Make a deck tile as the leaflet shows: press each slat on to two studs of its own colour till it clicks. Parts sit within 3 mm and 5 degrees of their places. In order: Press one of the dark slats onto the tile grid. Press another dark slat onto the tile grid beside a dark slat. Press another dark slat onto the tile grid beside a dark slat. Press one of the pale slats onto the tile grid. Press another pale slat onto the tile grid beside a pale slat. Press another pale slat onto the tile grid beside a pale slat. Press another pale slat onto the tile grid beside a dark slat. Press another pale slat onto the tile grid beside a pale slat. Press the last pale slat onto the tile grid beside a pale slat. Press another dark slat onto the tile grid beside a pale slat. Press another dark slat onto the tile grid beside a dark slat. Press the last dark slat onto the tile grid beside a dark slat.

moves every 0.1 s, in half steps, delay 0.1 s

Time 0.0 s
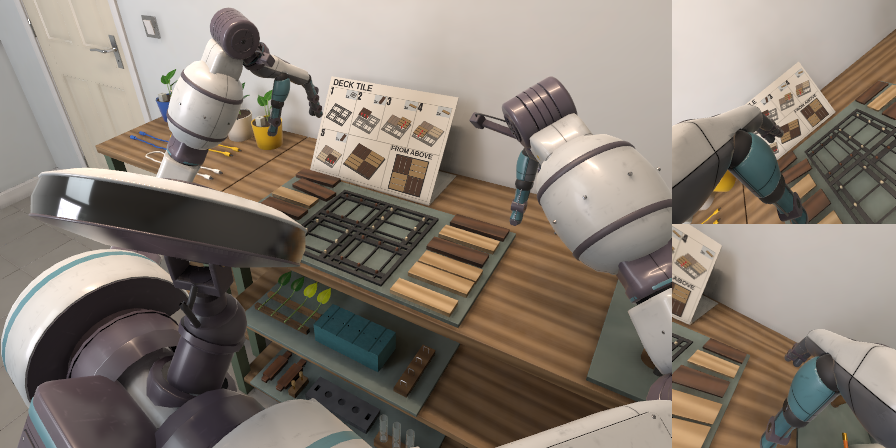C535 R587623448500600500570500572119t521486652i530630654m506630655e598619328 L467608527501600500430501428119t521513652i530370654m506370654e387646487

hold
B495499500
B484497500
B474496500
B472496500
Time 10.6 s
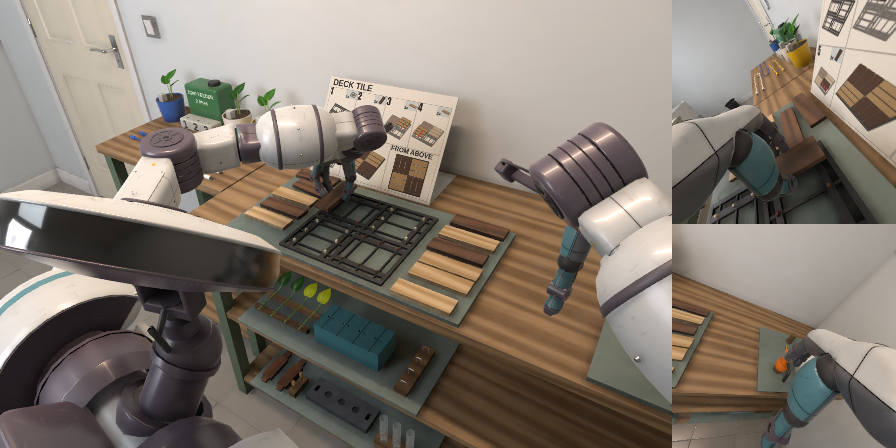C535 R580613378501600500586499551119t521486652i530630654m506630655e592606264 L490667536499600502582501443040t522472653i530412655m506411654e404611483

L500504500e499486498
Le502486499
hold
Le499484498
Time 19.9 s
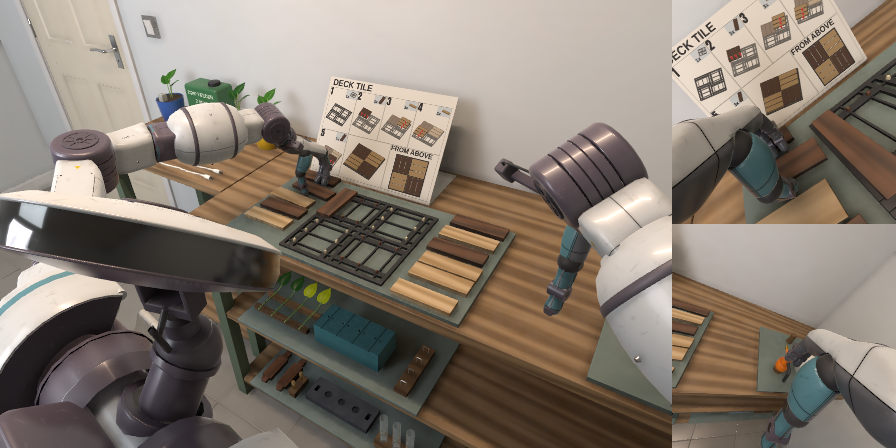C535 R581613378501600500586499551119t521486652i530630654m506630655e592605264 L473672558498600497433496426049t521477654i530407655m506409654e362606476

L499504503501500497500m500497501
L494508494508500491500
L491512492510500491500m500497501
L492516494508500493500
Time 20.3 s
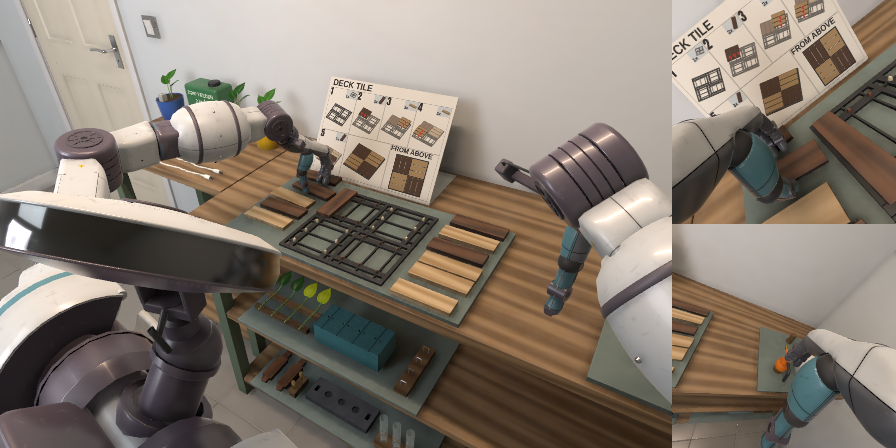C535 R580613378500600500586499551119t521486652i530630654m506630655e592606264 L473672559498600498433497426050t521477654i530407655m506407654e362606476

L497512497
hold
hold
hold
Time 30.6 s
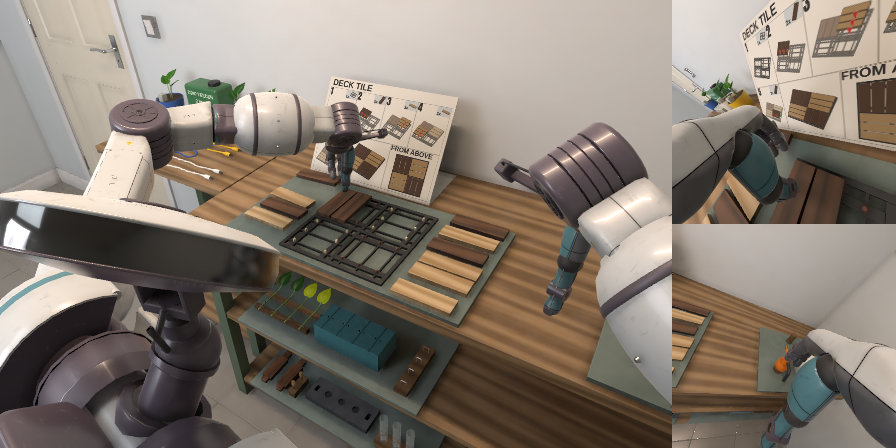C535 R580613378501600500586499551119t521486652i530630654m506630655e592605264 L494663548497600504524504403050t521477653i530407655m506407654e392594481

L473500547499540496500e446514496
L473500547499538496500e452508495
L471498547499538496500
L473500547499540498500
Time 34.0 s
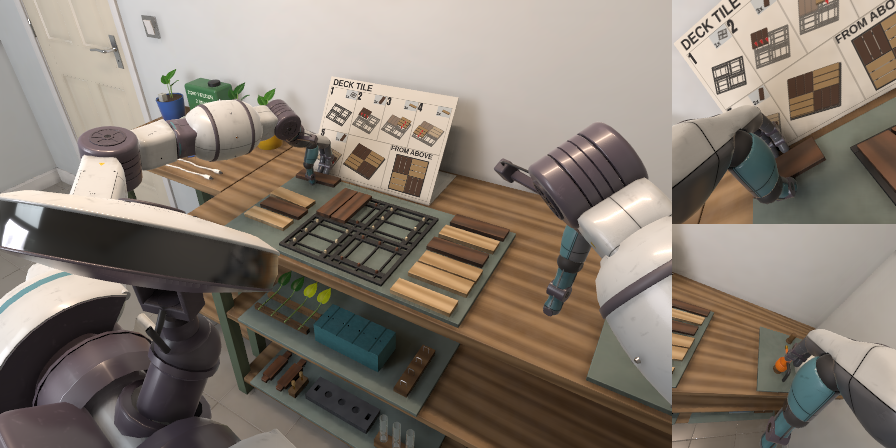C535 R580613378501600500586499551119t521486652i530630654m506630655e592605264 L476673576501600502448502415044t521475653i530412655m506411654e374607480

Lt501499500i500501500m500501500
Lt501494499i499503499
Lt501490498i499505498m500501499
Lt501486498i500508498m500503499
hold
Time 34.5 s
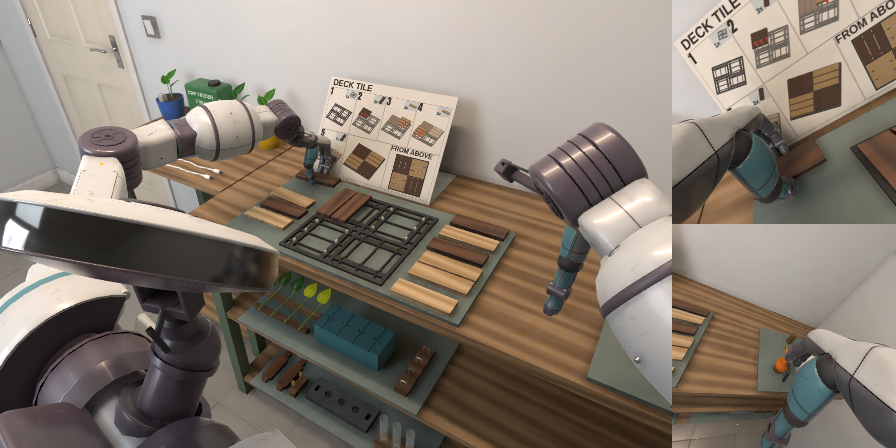C535 R580613378501600500586499551119t521486652i530630654m506630655e592605264 L476673576501600502448502415042t521475653i530414655m506413654e374607480

L499500503
L499490504m500503499
L501470502i499508499e497486499
L502448499e501478497
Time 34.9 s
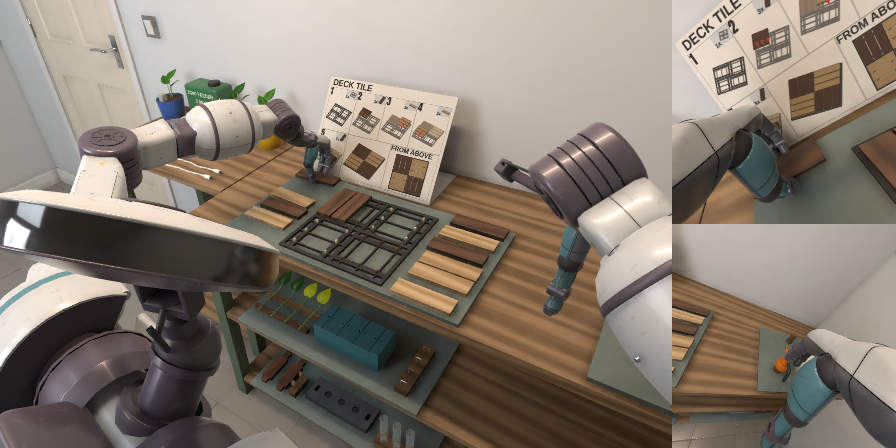C535 R580613378501600500586499551119t521486652i530630654m506630655e592605264 L476672576501600502448502415040t521474653i530414655m506413654e373606480

L504446494500496500500e501478497
L508462487500490500500e501480497
L517482475503482501500e499482496
L524494463505472503500
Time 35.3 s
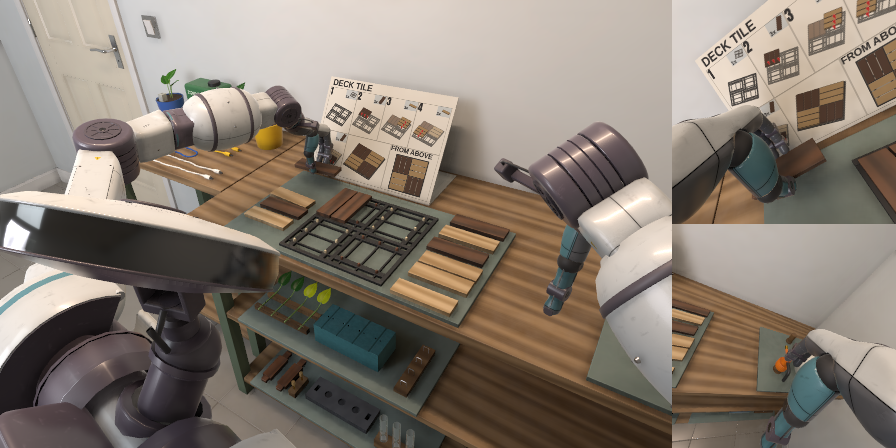C535 R580613378501600500586499551119t521486652i530630654m506630655e592605264 L477663574501600502452503412040t521474653i529414655m505413654e373602479

L529498455505464503500
L533498452504462501500
L534500449505462503500
L534502449505460503500e541476503
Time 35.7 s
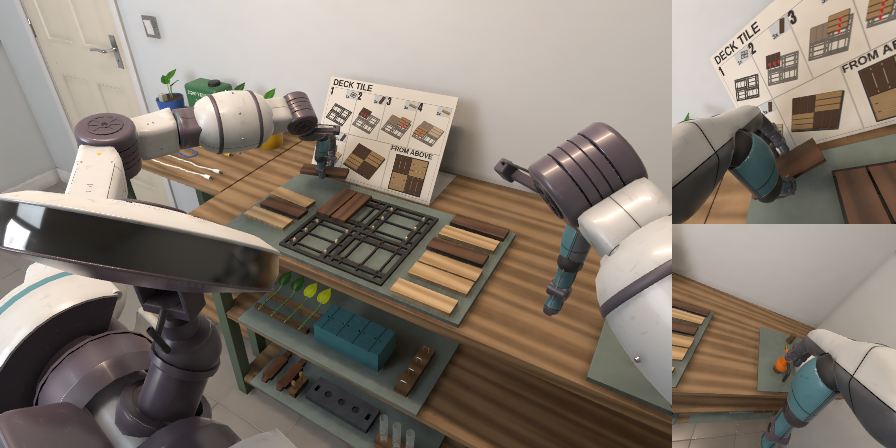C535 R580613378501600500586499551119t521486652i530630654m506630655e592605264 L482663566500600505472505404040t521474653i529414655m505413654e375599479

L534502449505460503500
L534500449505460503500
L534502449505460503500
L536500448506460504500
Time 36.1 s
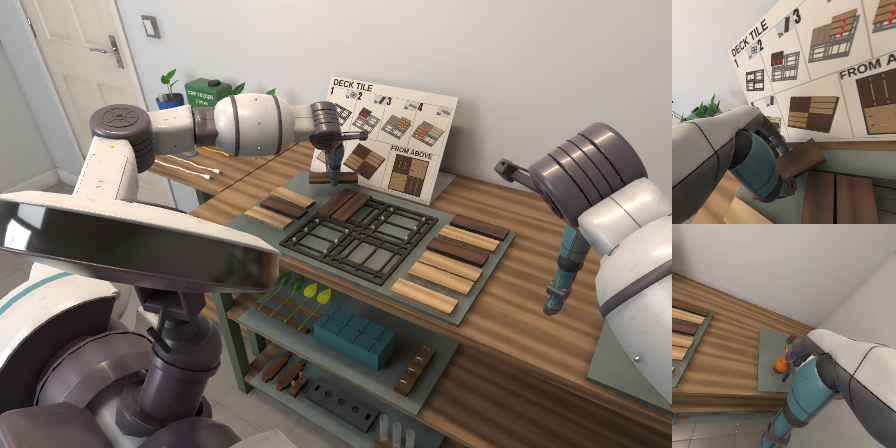C535 R580613378501600500586499551119t521486652i530630654m506630655e592606264 L489663556498600509500509400040t521474653i529414655m505413654e383595480

L536502448504460505500e572484502
L536500448503460503500e578482500
L534500449505460503500e582486499
L534500449506460504500e583490496
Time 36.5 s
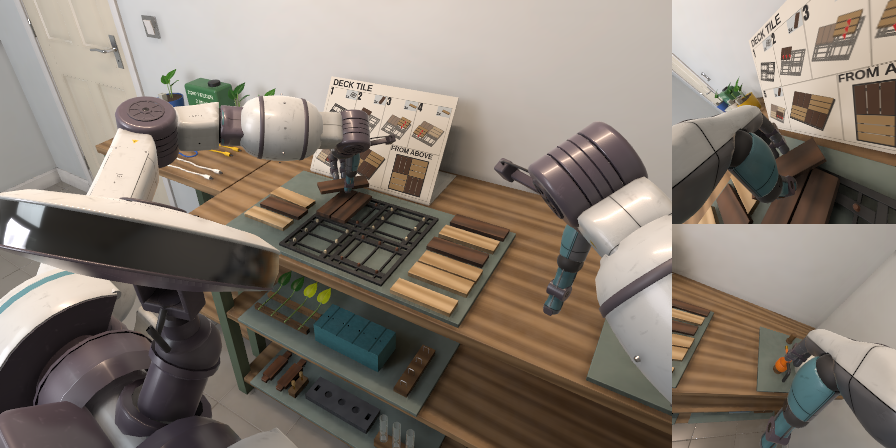C535 R580613378501600500586499551119t521486652i530630654m506630655e592605264 L496663545494599512532513406040t521474653i529414655m505413654e397593481

L536502448503460503500
L536502448503460503500
L534502449503460503500
L536500448503460503500
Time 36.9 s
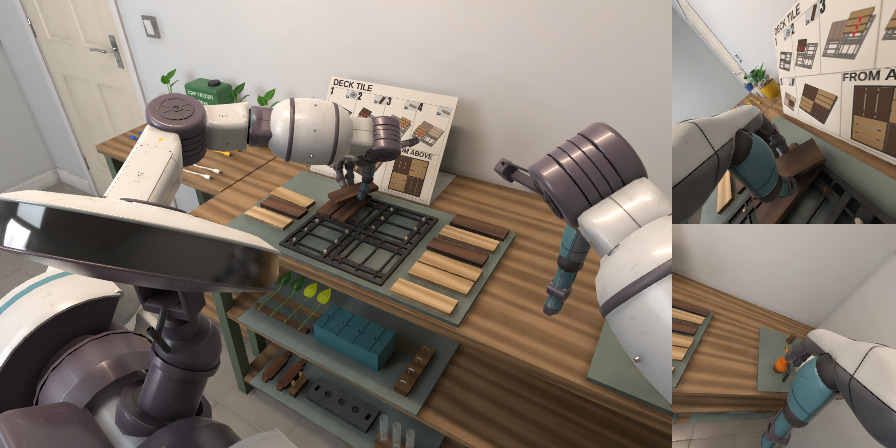C535 R580613378501600500586499551119t521486652i530630654m506630655e592605264 L503663534490599513557516419040t521474653i529414655m505413654e412592480

L535502451503462503500e581498484
L531508454503464503500e584486479
L526512464503470503500e569488480
L517518475503480503500
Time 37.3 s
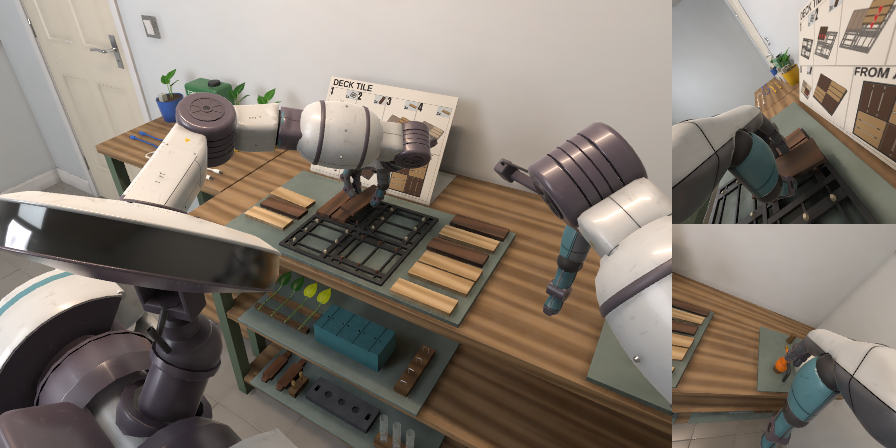C535 R580613378501600500586499551119t521486652i530630654m506630655e592606264 L509663526486598513574519436040t521474653i529414655m505413654e428592477

L508520487501490502500
L503516495
L502508499
hold
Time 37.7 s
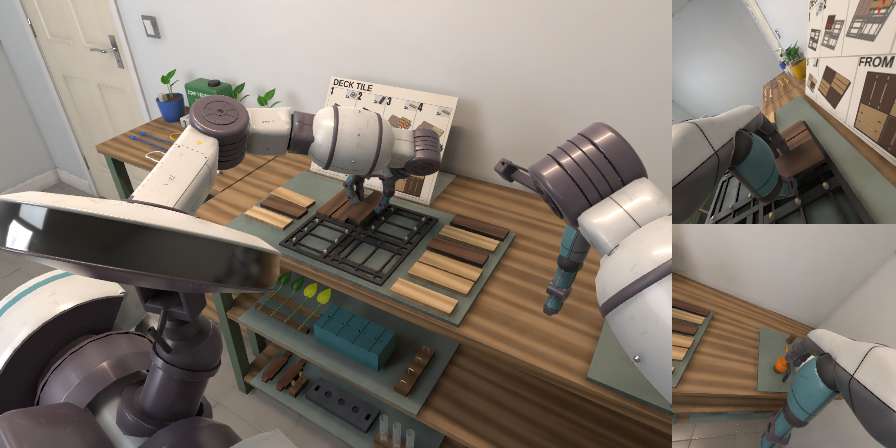C535 R580613378501600500586499551119t521486652i530630654m506630655e592606264 L511667522484598512580520443040t521474653i529414655m505413654e434593476

hold
hold
hold
Lt500488498i500509498
hold
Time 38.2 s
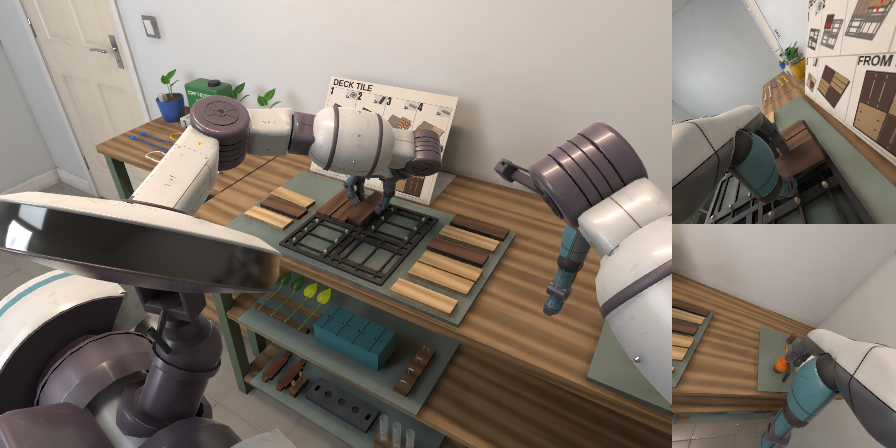C535 R580613378501600500586499551119t521486652i530630654m506630655e592606264 L511667522484598512580520443040t521474653i529414655m505413654e435593476

hold
L496504501502498499500
L494508502504496499500
L496510501
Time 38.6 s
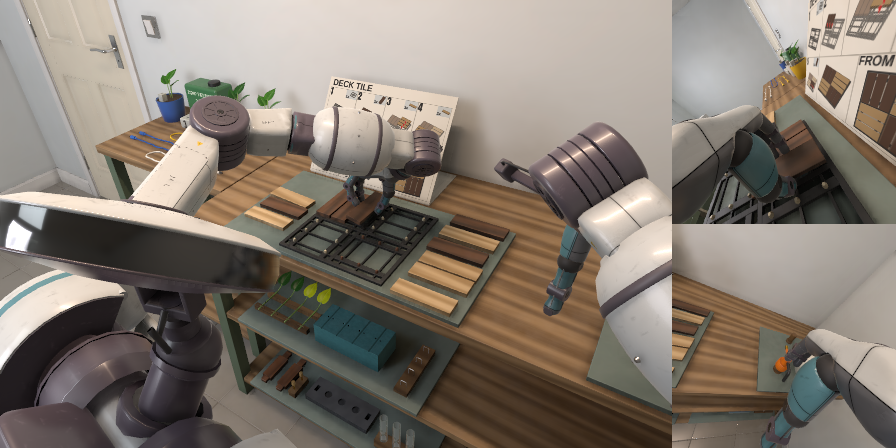C535 R580613378501600500586499551119t521486652i530630654m506630655e592606264 L511668522484598513580521444040t520474653i530414655m505413654e434593476

L498510501
L500508500
L500506500
L500504500
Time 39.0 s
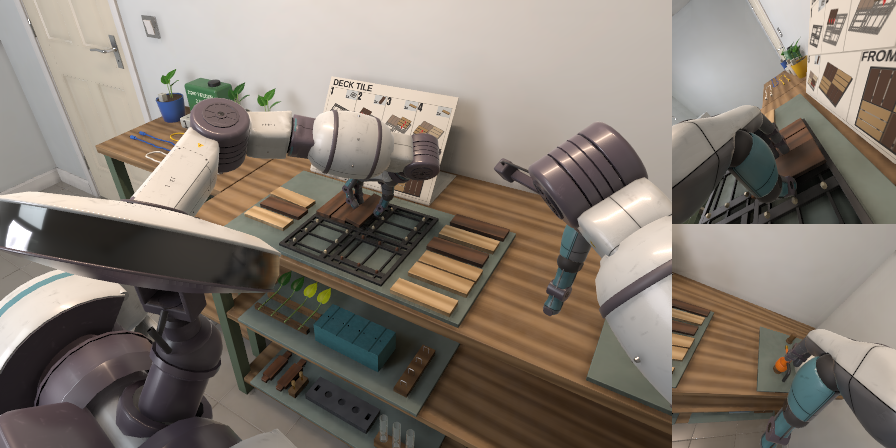C535 R580613378501600500586499551119t521486652i530630654m506630655e592606264 L511670522484598513581521445040t520474653i530414655m505413654e434594476

L500504500
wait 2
Lt501491499i500506499m500503500
Lt500497500i500502500m500501500
Lt500501500i500499500m500499500
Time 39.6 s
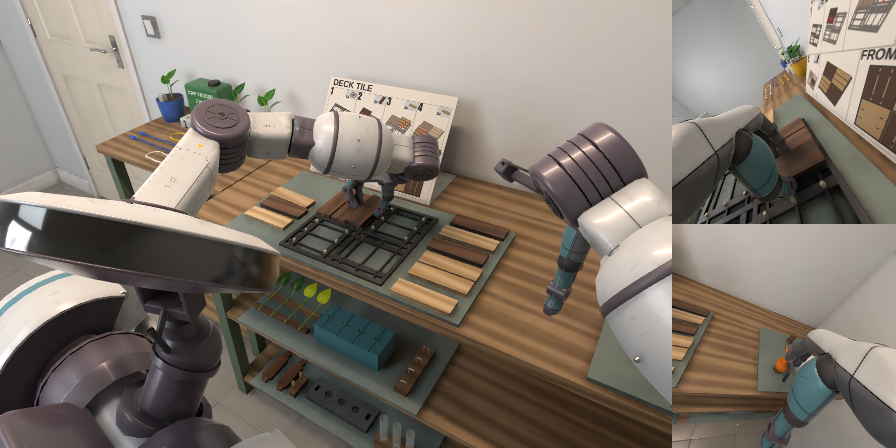C535 R580613378501600500586499551119t521486652i530630654m506630655e592606264 L511670522484598513581521445040t520474653i530414655m505413654e434595476

hold
Li500499500m500499500
Lt500501500i500499500m500498500
Lt500503500i500497500m500496500
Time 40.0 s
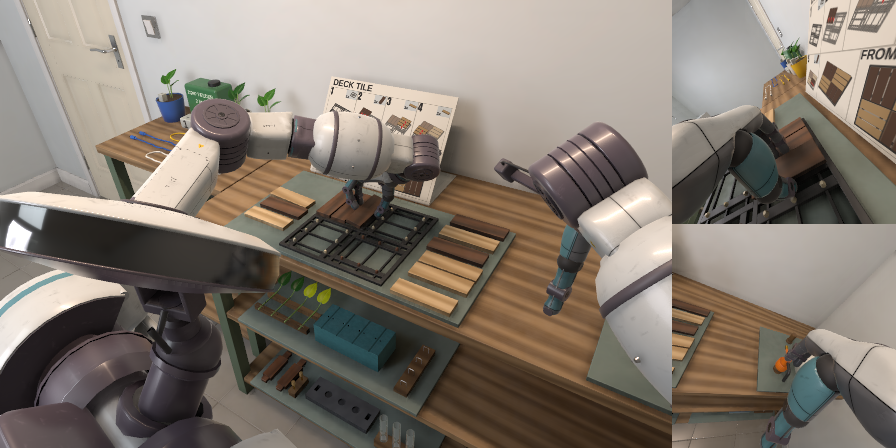C535 R580613378501600500586499551119t521486652i530630654m506630655e592606264 L511670522484598513581521445043t520476653i530413655m505412654e434595476

Lt500504500i500493500m500495500
Lt501502500
Li500497499
Lt502500500
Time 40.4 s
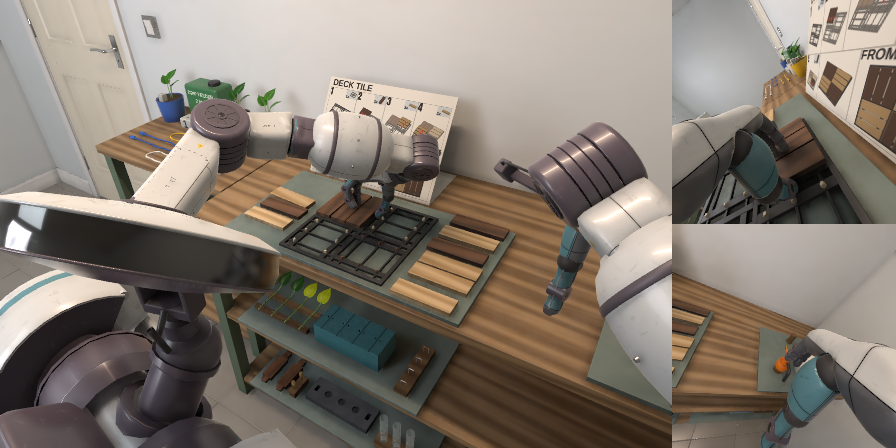C535 R580613378501600500586499551119t521486652i530630654m506630655e592606264 L511670522484598513581521445051t520479653i530407655m505407654e434595476

L500500500
L500498500499500498500
L505492496494502494500
L511484490489502491500t500499500
L520484485488502489500
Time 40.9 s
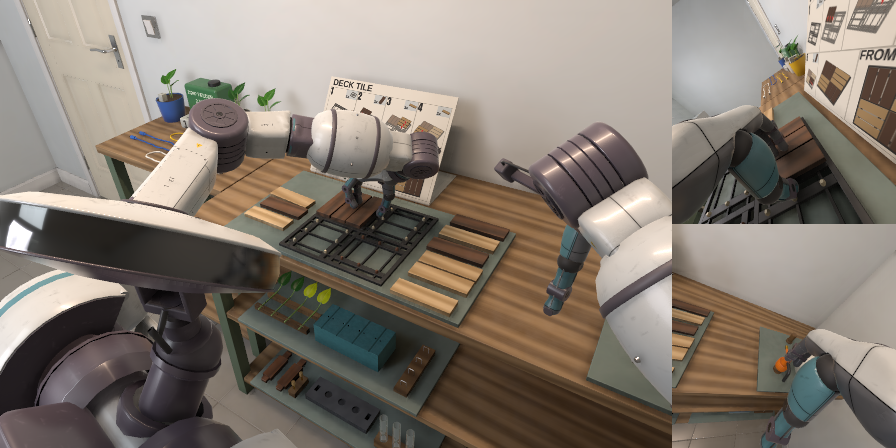C535 R580613378501600500586499551119t521486652i530630654m506630655e592606264 L511669522487599511581517444051t522478653i530407654m505407654e433595476

L525490481490500489500e499494498
L524500484492500490500
L519506487496500493500
L510514492497500497500
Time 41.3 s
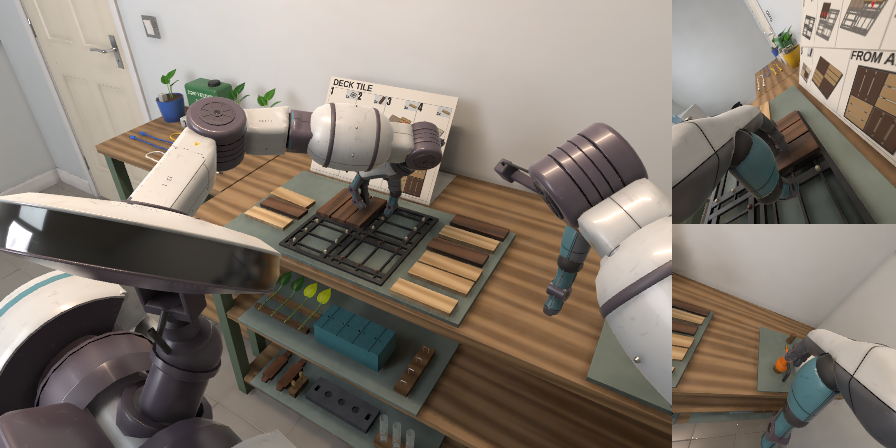C535 R580613378501600500586499551119t521486652i530630654m506630655e592606264 L517668518494600505581507442050t522478653i530407654m505407654e433594476

L505516496
L502512499
hold
L500508500i500500501
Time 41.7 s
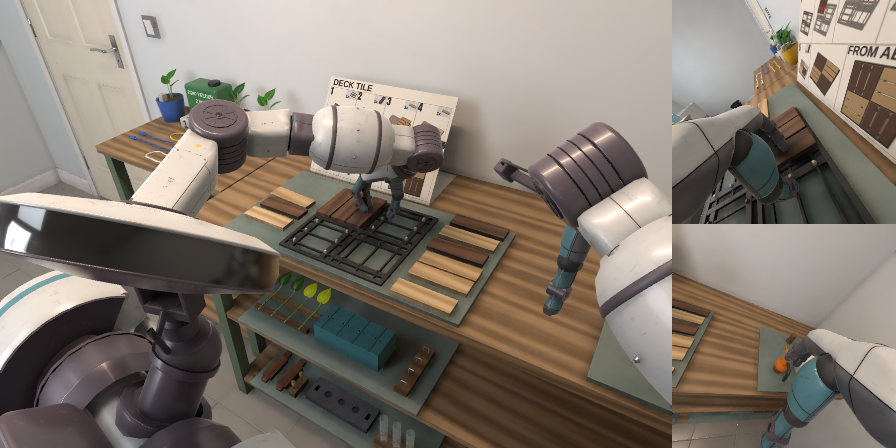C535 R580612378501600500586499551119t521486652i530630654m506630655e592606264 L517669517495600504582507443050t522478653i530407654m505407654e434595476

Lm501500501
L500506500
L500502500
L500494500
L500480500e498474494
L501466496499504498500e501452489
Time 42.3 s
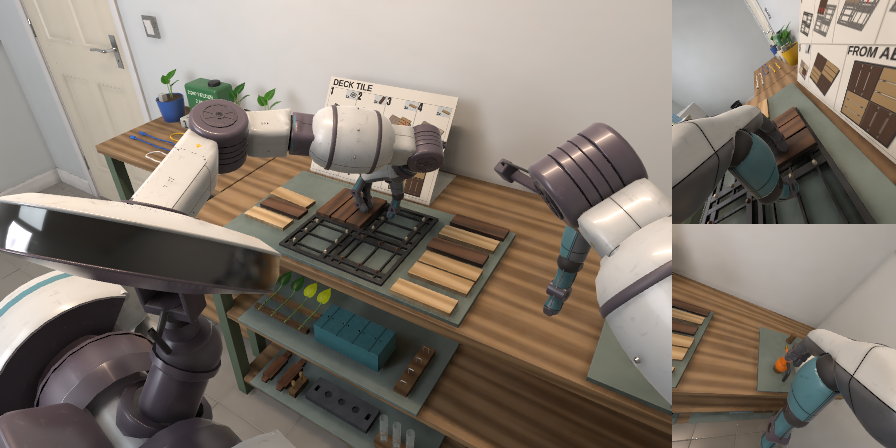C535 R580613378501600500586499551119t521486652i530630654m506630655e592606264 L518669517495600504581507442051t522478653i530407655m506407655e434595476

L505468482500510500500e492456490
L507482468500518500500m499500499e491476497
L510494455498526501500e481482500
L514498445497534499500
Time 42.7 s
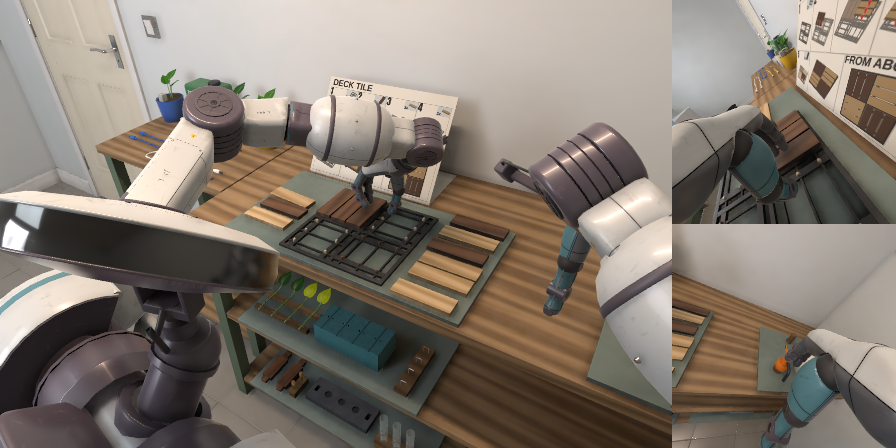C535 R580613378501600500586499551119t521486652i530630654m506630655e592606264 L518664514495600504577506437050t522478653i530407655m506407655e433587475

L515498436497538499500
L514498432497538499500
L514500432498538501500e483484499
L514502434496538501500e485484499
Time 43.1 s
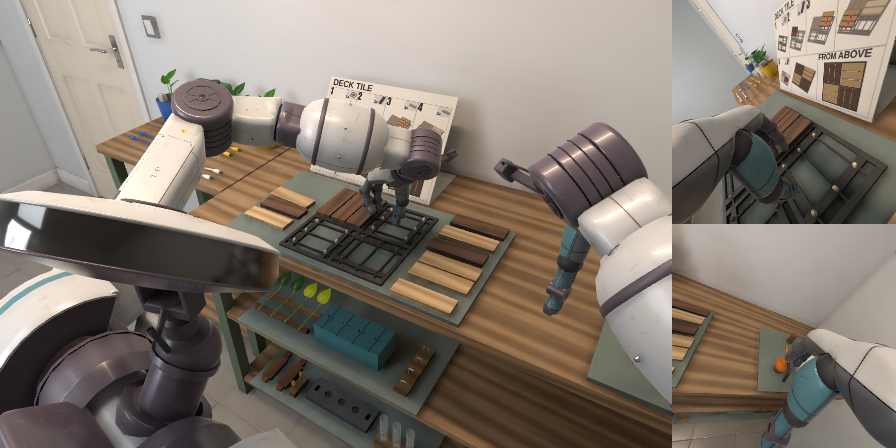C535 R580613378500600500586499551119t521486652i530630654m506630655e592606264 L521663501497600504558506419051t522478653i530407655m505407654e428584475

L514502434496538499500e482498504
L514500434497538499500e479506507
L513500435497538499500e483506506
L516500434497538499500e488496502
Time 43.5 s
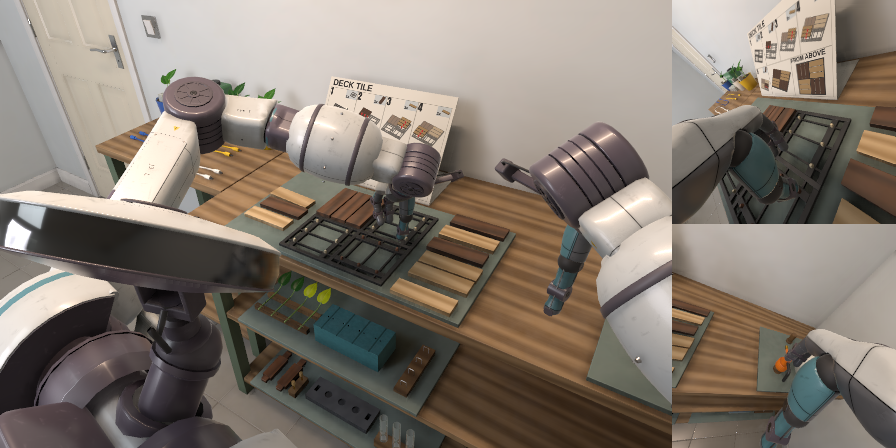C535 R580613378500600500586499551119t521486652i530630654m506630655e592606264 L524663487497600504534505406051t522478653i530407655m505407654e425583475

L516500434496538499500e491490499
L516500434496538499500
L514500434497538499500
L515500436497540499500
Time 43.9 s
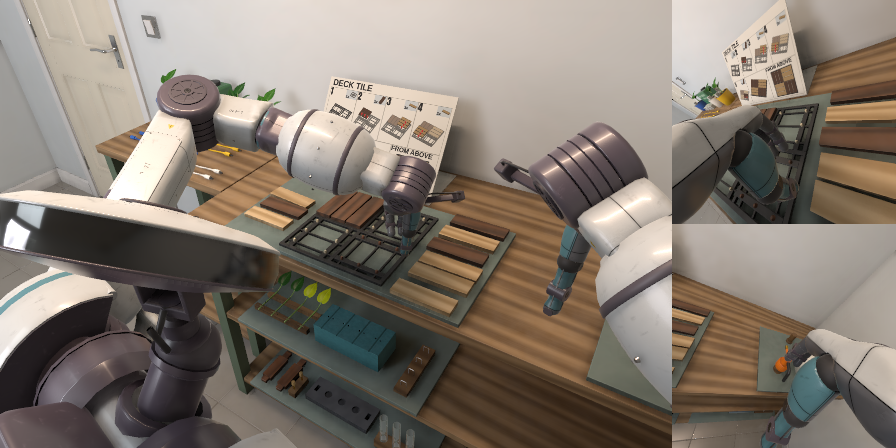C535 R580613378501600500586499551119t521486652i530630654m506630655e592606264 L527663475499600503510503401051t522478653i530407655m505407654e423582475

L514500434497540499500
L514502434496538499500e497496499
L514502434496538499500e496494499
L514500434497538499500e499496498
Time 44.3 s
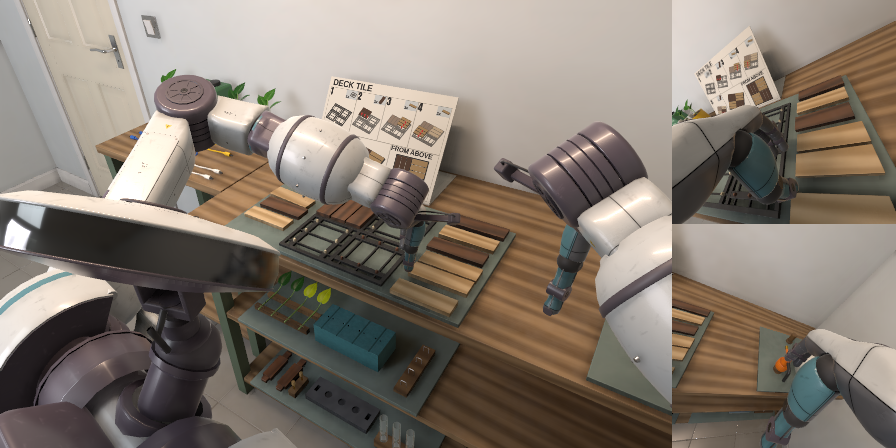C535 R580613378501600500586499551119t521486652i530630654m506630655e592605264 L531663460500600503478503402051t522478653i530407655m505407654e422582475

L515504436497538499500e500502500
L516508438497536499500e503504501
L512514448496532499500e503506501
L509518461497524499500e501512504
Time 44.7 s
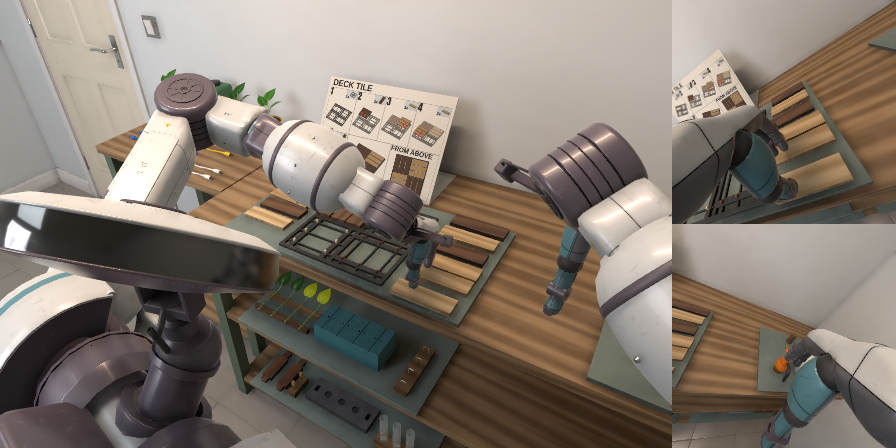C535 R580613378501600500586499551119t521486652i530630654m506630655e592606264 L534664446500600502453502412051t522478653i530407655m505407654e423581475

L503518478498514501500e503512503
L503510491
L501504497
hold
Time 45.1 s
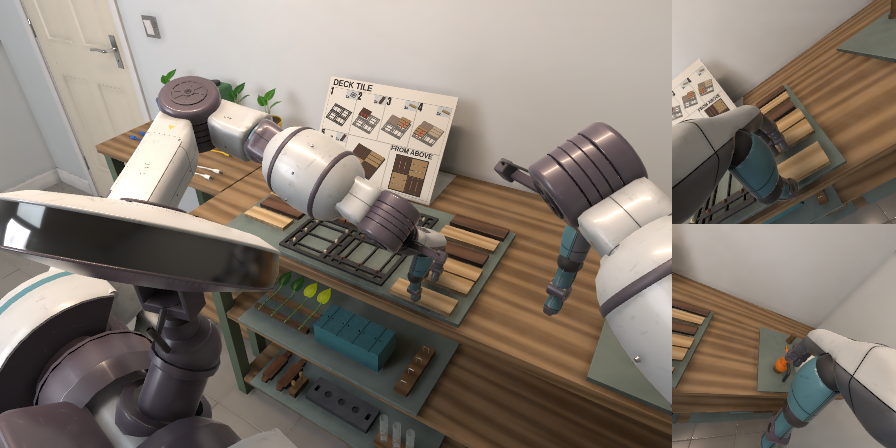C535 R580613378501600500586499551119t521486652i530630654m506630655e592605264 L536667440500600501443501418051t522478653i530407655m505407654e424583475

hold
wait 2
L502512499
L502520499500502500500
L501526497
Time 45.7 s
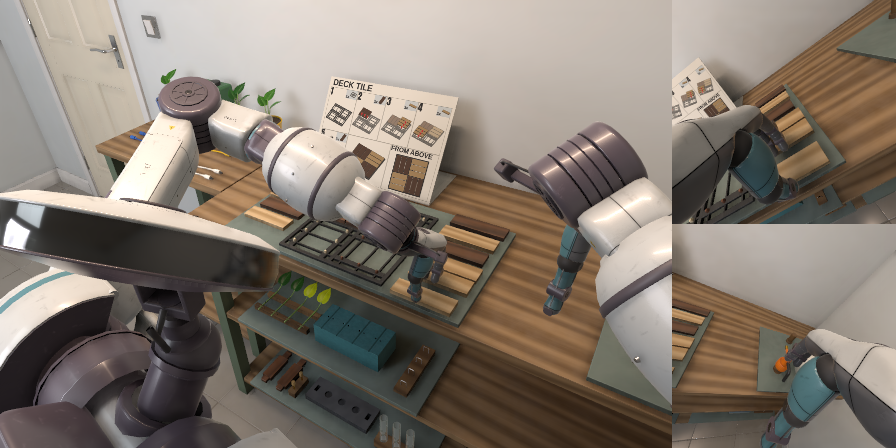C535 R580613378501600500586499551119t521486652i530630654m506630655e592605264 L536668440500600501443501418051t522478653i530407655m505407654e424583476

L499524496
L499516498
L501504502
L500500500
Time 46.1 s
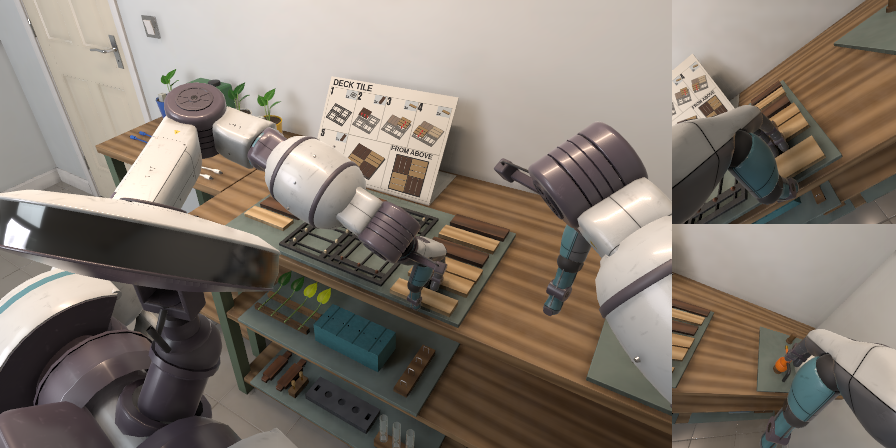C535 R580613378501600500586499551119t521486652i530630654m506630655e592605264 L536673440500600501442500418051t522478653i530407655m505407654e425586476

L496500495
L496504495501500497500
L499506496e505496496
L500508500e505494496
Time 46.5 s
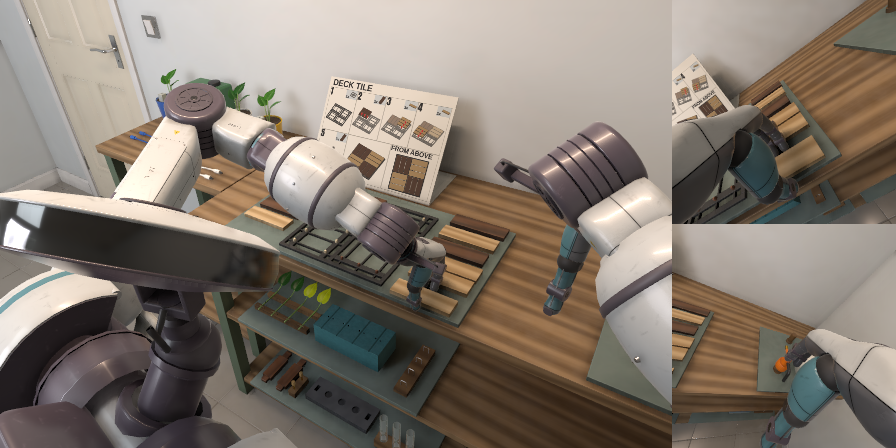C535 R580613378501600500586499551119t521486652i530630654m506630655e592605264 L535673439500600501442501418051t522478653i530407655m505407654e425586476

L500506500502500499500e504500499
hold
L500504500i500500499
hold
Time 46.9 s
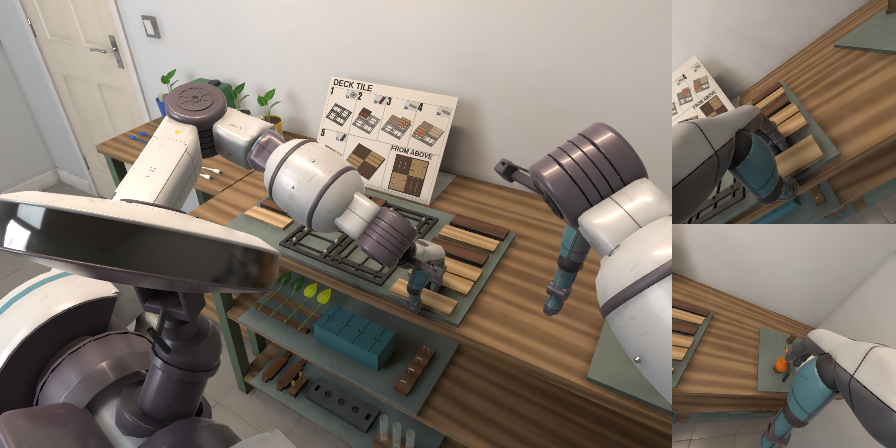C535 R580613378501600500586499551119t521486652i530630654m506630655e592606264 L535674439502600502442503418051t522478653i530407655m505407654e426586476

hold
Lt500498500i500501500m500501500
Lt500495500i500505500m500505500
Lt500491500i500508500m500508500
Lt499495500i500510500m500505500
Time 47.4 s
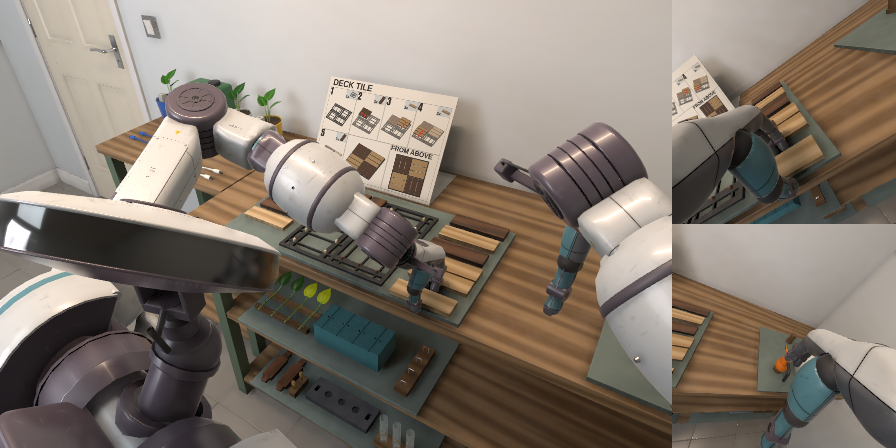C535 R580613378501600500586499551119t521486652i530630654m506630655e592606264 L536674439502600502442503418048t522476653i530407654m505408654e426586476

Lt499501500i500504500m501500500
Lt500498500i500501500m501501500
Lt500493498i500502499m500503499
Lt501488498i500505499m500504499
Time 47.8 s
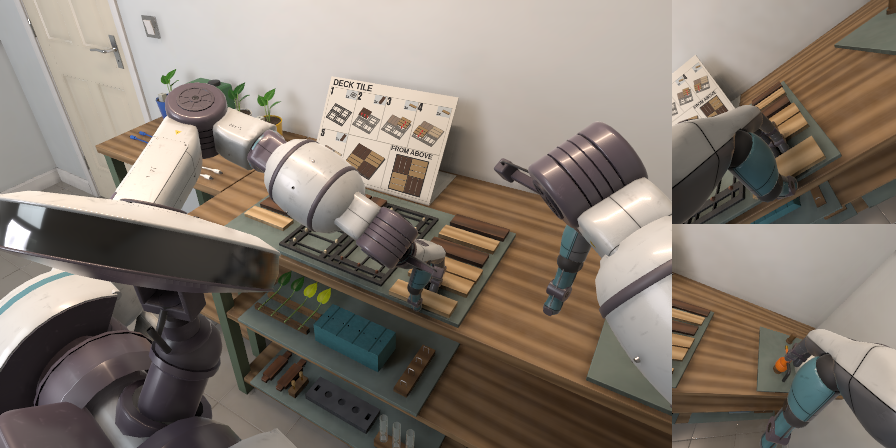C535 R580613378501600500586499551119t521486652i530630654m506630655e592606264 L536674440502600502442503418043t521474654i530411655m506411655e426586476

L500502500t501488498i500507499m500505499
L500492500i500508499
L500478500
L500456500
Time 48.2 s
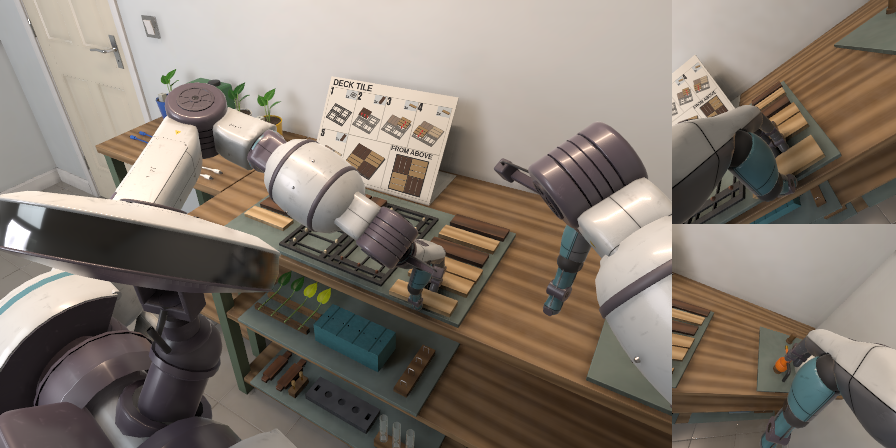C535 R580613378501600500586499551119t521486652i530630654m506630655e592606264 L536673439502600502442503418040t522471653i530411655m506411655e426586476

L499444504e484472495
L500454521e478474497
L502474544
L501492573
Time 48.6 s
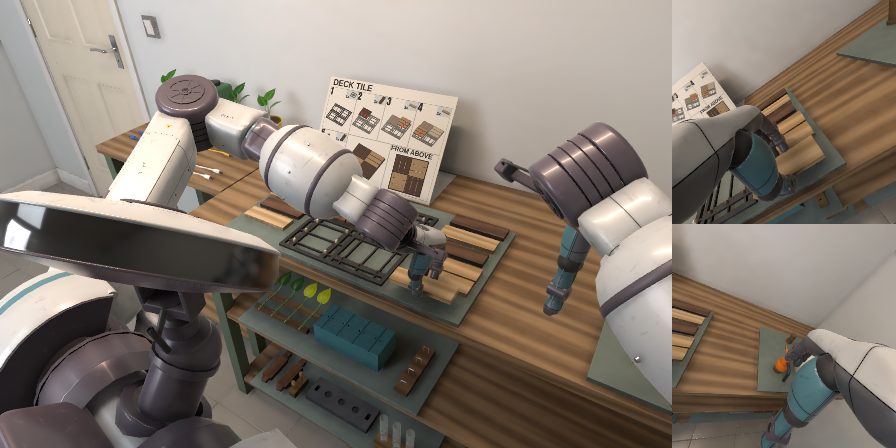C535 R580613378501600500586499551119t521486652i530630654m506630655e592605264 L536665440502600502442503418040t522472653i530411655m506412655e422581475

L502498596
L502500611e455514510
L503500613e459514509
L502498615e463514508
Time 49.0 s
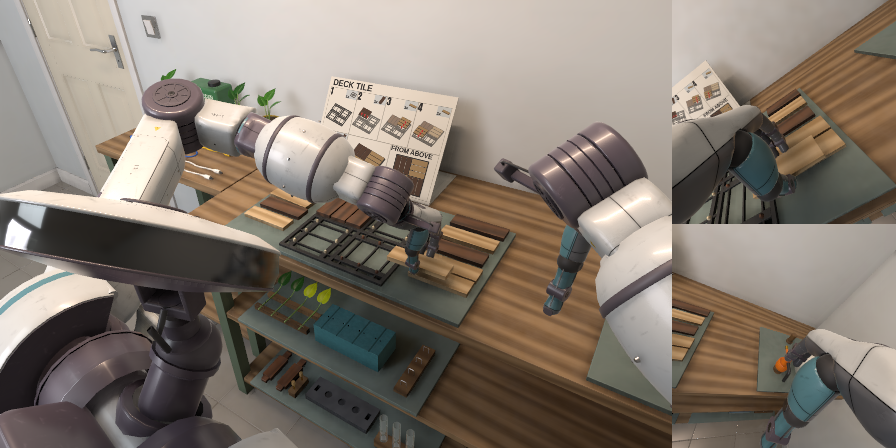C535 R580613378501600500586499551119t521486652i530630654m506630655e592606264 L536663459501600502442502418040t522472653i530411655m506412655e414584477

L502500615e465520509
L502500615e473516507
L502500615e483518506
L502500615e487514504
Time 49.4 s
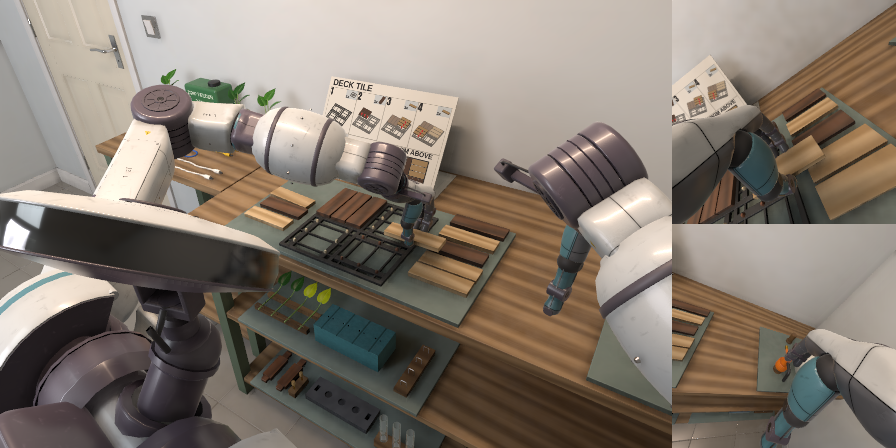C535 R580613378501600500586499551119t521486652i530630654m506630655e592605264 L536663483501600502442502419040t522472653i530411655m506412655e408587479

L503500613e493516504
L504502608e501514504
L504508596
L502516571
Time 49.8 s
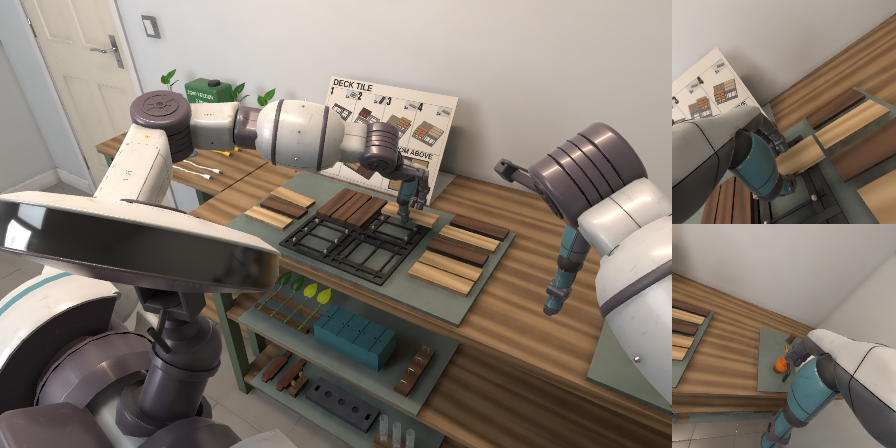C535 R580613378501600500586499551119t521486652i530630654m506630655e592605264 L537663507501600501442502418040t522472653i530411655m506412655e406590480

L502522544
L500520521
L502512506
L499506498
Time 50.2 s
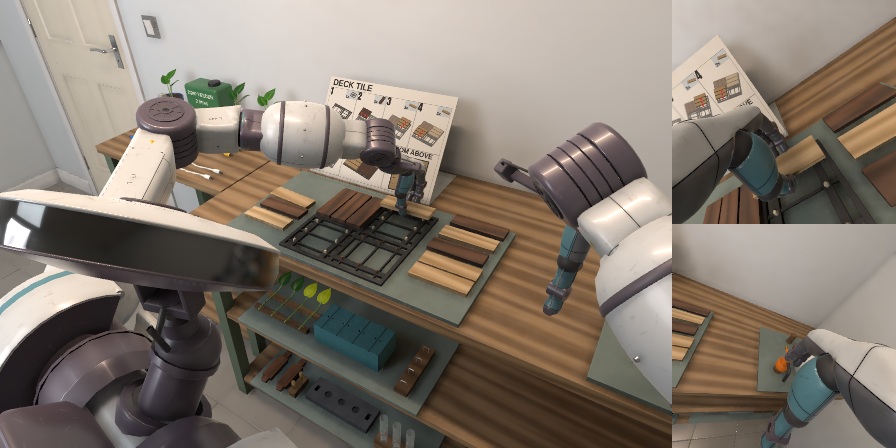C535 R580613378501600500586499551119t521486652i530630654m506630655e592605264 L537667517501600502442502418040t522472653i530411655m506412655e407594481

hold
L500500500
hold
hold
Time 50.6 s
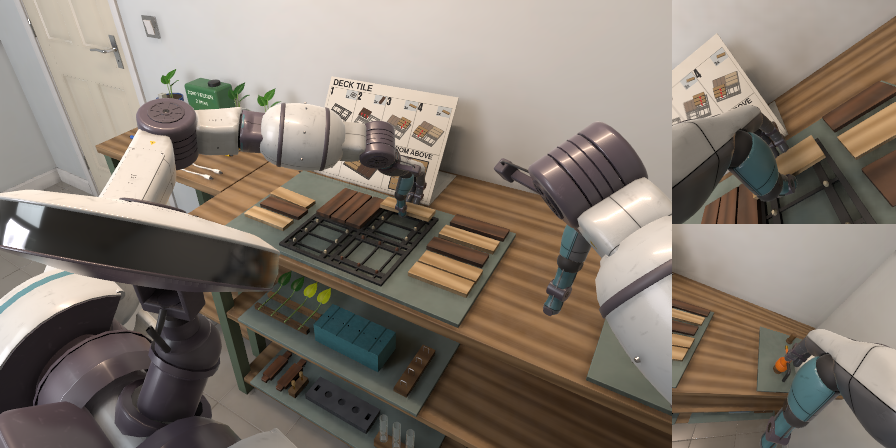C535 R580613378501600500586499551119t521486652i530630654m506630655e592605264 L537668518501600502442503418040t522472653i530411655m506412655e407594481

hold
L500504500500502500500
L500508500
L501510502500502500500
L501508502
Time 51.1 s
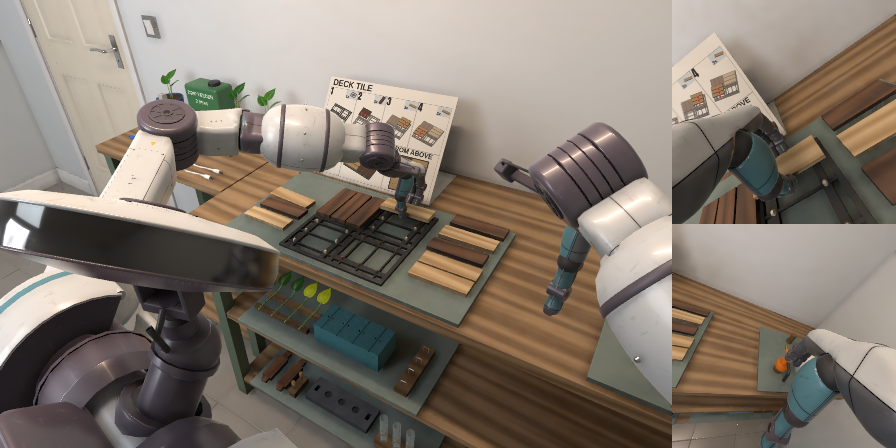C535 R580613378501600500586499551119t521486652i530630654m506630655e592605264 L537669518501600502441502419040t522472653i530411655m506412655e407595481

L500508500
L500508500
L500510500
L500510500e502498499
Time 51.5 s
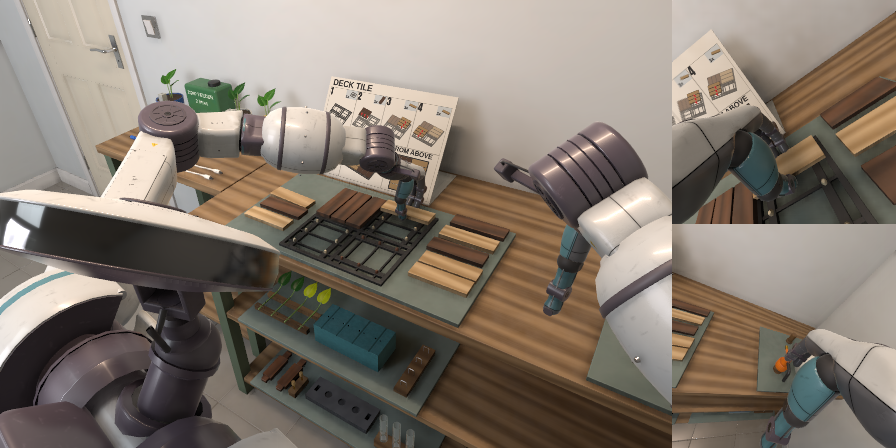C535 R580613378501600500586499551119t521486652i530630654m506630655e592605264 L537671518501600502441503419040t522472653i530411655m506412655e407596481

L500510500
L500508500
hold
L500508500
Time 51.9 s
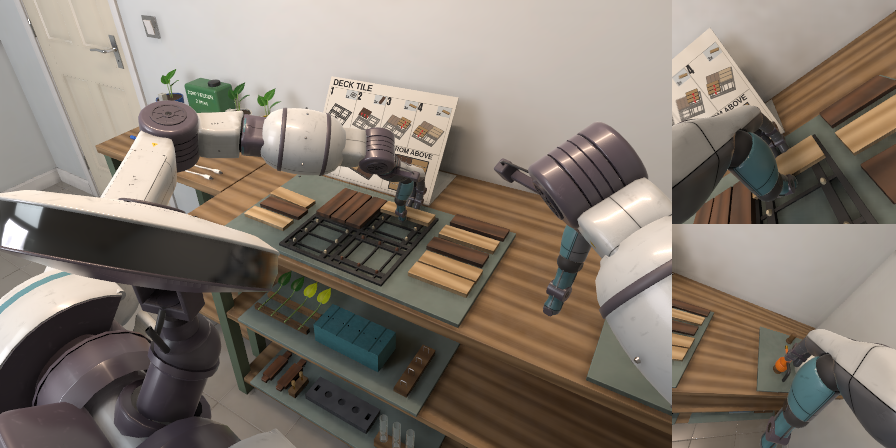C535 R580613378501600500586499551119t521486652i530630654m506630655e592605264 L537672518502600502441503419040t522472653i530412655m506412654e408596481

Lt502488498
hold
Lt501491498i500505499m500503499
L500506500t500497500i500502500m500501500
L500504500t500501500i500499500m500499500
L500502500
L500500500t500501500i500499500m500499500
L500492500i500499500m500498500
L500484500t500503500i500497500m500496500
L502470499t500504500i500496500m500496500
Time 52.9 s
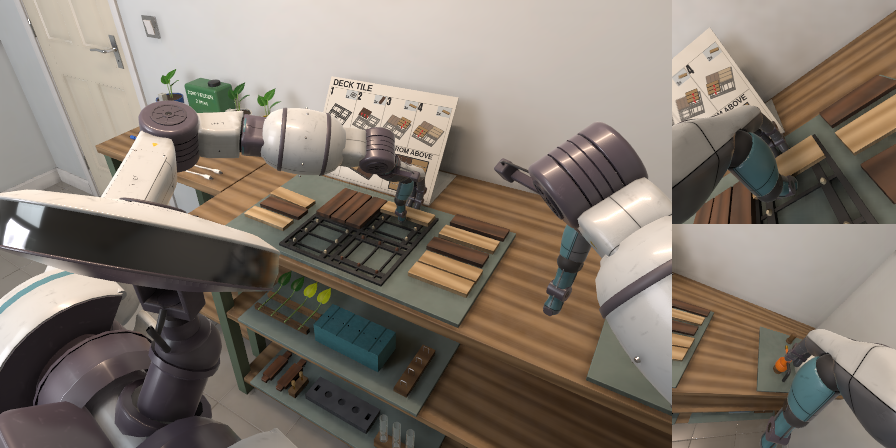C535 R580613378501600500586499551119t521486652i530630654m506630655e592605264 L537672518501600502441503419043t522474654i530410655m506411654e408596481

L503462495i500498500
L508466480m500499500e504476494
L514478460
L525490435502500499500
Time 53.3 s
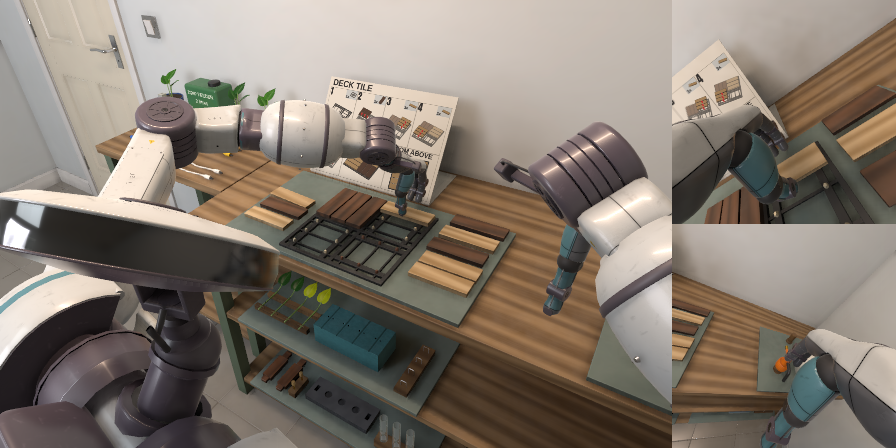C535 R580613378501600500586499551119t521486652i530630654m506630655e592605264 L538665516502600502441503419051t522478654i530407655m506406654e407593480

L532496418504498499500
L537502406504498499500e535484493
L538500404503500497500t500499500e541482491
L539500401503500497500e543484490
